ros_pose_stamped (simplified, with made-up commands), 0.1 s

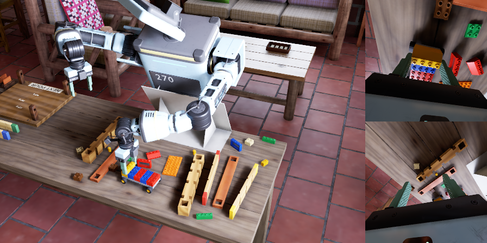R 384 -336 310, 1 -2 -100, -88 47 -2, 75. L 523 -31 68, 0 0 -100, -100 6 0, 63. Base. Camera 1609 740 1244, -74 -34 -58, -41 91 -2
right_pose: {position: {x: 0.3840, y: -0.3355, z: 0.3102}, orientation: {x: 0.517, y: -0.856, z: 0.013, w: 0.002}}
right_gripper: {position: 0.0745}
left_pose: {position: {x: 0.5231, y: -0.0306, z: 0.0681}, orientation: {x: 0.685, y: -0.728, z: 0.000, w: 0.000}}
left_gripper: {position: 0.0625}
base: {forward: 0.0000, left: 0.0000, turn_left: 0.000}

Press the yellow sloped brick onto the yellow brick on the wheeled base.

right_pose: {position: {x: 0.3853, y: -0.3355, z: 0.3093}, orientation: {x: 0.517, y: -0.856, z: 0.013, w: 0.003}}
left_pose: {position: {x: 0.5207, y: -0.0288, z: 0.0501}, orientation: {x: 0.685, y: -0.728, z: -0.006, w: 0.001}}
left_gripper: {position: 0.0529}
